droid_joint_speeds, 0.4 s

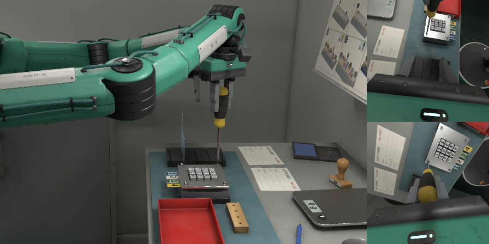R joints 94 -3 -73 52 82 -105 113, 695 75 215, 0 0 -100, -85 -53 0, 29. L joints 78 45 -62 77 115 -84 -59, 689 224 197, -1 -70 -72, -100 1 0, 52. Torso joints 489. Base. Camera 485 -1105 559, 10 95 -31, 100 -9 3

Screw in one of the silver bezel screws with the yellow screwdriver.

[0.03, -0.01, 0.01, -0.04, 0.03, -0.03, -1.36, 0.83, 0.00, 0.00, 0.00, 0.01, 0.00, 0.00, 0.00, 0.53, 0.002, 0.000, 0.000, 0.000]
